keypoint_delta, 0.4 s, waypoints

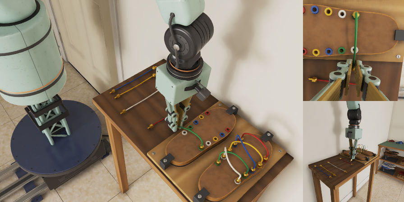R 77 714 530, -2 100 3, -83 0 -56, 9. Base. Camera 760, 0 75 66, 100 0 0

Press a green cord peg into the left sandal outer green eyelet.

R499507501504500503496500497 B500500500
